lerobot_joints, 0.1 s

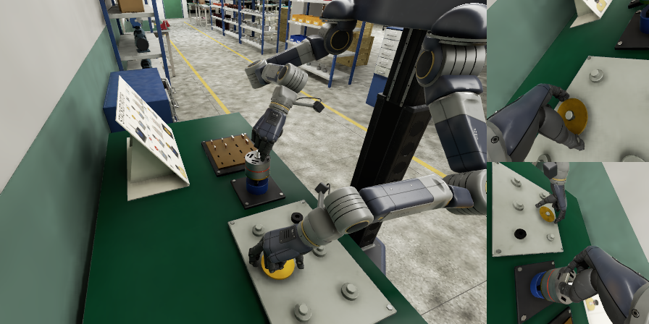R joints 17 65 -84 103 36 -78 32, 462 38 142, 15 -17 -97, 70 71 -1, 10, tips 15 29 124, 15 63 125, 7 45 62, -10 43 56, -22 42 51. L joints 65 48 -75 76 62 -58 -28, 548 310 21, -1 0 -100, -88 48 1, 92, tips 15 6 125, 24 -100 126, 6 -100 125, -10 -40 66, -21 -39 60. Torso joints 605. Base. Camera 745 612 564, -28 -77 -58, -94 35 -1
{"right_j1.pos": 17.5, "right_j2.pos": 65.1, "right_j3.pos": -83.7, "right_j4.pos": 102.8, "right_j5.pos": 35.8, "right_j6.pos": -77.9, "right_j7.pos": 32.2, "right_grip.pos": 11, "right_thumb_x.pos": 15.3, "right_thumb_y.pos": 29.0, "right_thumb_z.pos": 123.7, "right_index_x.pos": 15.2, "right_index_y.pos": 63.3, "right_index_z.pos": 125.1, "right_middle_x.pos": 6.8, "right_middle_y.pos": 44.9, "right_middle_z.pos": 62.4, "right_ring_x.pos": -10.2, "right_ring_y.pos": 42.7, "right_ring_z.pos": 56.1, "right_little_x.pos": -21.9, "right_little_y.pos": 41.7, "right_little_z.pos": 51.0, "left_j1.pos": 64.6, "left_j2.pos": 48.0, "left_j3.pos": -74.8, "left_j4.pos": 76.1, "left_j5.pos": 62.2, "left_j6.pos": -58.3, "left_j7.pos": -27.9, "left_grip.pos": 95, "left_thumb_x.pos": 14.8, "left_thumb_y.pos": 6.5, "left_thumb_z.pos": 124.6, "left_index_x.pos": 23.7, "left_index_y.pos": -99.6, "left_index_z.pos": 125.6, "left_middle_x.pos": 5.9, "left_middle_y.pos": -100.4, "left_middle_z.pos": 125.4, "left_ring_x.pos": -9.5, "left_ring_y.pos": -39.8, "left_ring_z.pos": 65.9, "left_little_x.pos": -20.9, "left_little_y.pos": -39.3, "left_little_z.pos": 59.5, "t1.pos": 605.1, "forward.pos": 0.0, "left.pos": 0.0, "turn_left.pos": 0.0}

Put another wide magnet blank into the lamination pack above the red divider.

{"right_j1.pos": 17.5, "right_j2.pos": 65.0, "right_j3.pos": -83.7, "right_j4.pos": 102.7, "right_j5.pos": 35.8, "right_j6.pos": -77.8, "right_j7.pos": 32.1, "right_grip.pos": 14, "right_thumb_x.pos": 15.3, "right_thumb_y.pos": 26.4, "right_thumb_z.pos": 123.7, "right_index_x.pos": 15.2, "right_index_y.pos": 65.8, "right_index_z.pos": 125.1, "right_middle_x.pos": 6.8, "right_middle_y.pos": 45.0, "right_middle_z.pos": 62.3, "right_ring_x.pos": -10.5, "right_ring_y.pos": 42.3, "right_ring_z.pos": 56.0, "right_little_x.pos": -21.3, "right_little_y.pos": 41.3, "right_little_z.pos": 51.2, "left_j1.pos": 64.6, "left_j2.pos": 48.0, "left_j3.pos": -74.8, "left_j4.pos": 76.1, "left_j5.pos": 62.2, "left_j6.pos": -58.3, "left_j7.pos": -27.9, "left_grip.pos": 95, "left_thumb_x.pos": 14.9, "left_thumb_y.pos": 6.4, "left_thumb_z.pos": 124.7, "left_index_x.pos": 23.6, "left_index_y.pos": -99.4, "left_index_z.pos": 125.7, "left_middle_x.pos": 5.8, "left_middle_y.pos": -100.6, "left_middle_z.pos": 125.3, "left_ring_x.pos": -9.5, "left_ring_y.pos": -39.8, "left_ring_z.pos": 65.8, "left_little_x.pos": -21.5, "left_little_y.pos": -39.3, "left_little_z.pos": 59.2, "t1.pos": 605.1, "forward.pos": 0.1, "left.pos": 0.0, "turn_left.pos": 0.0}
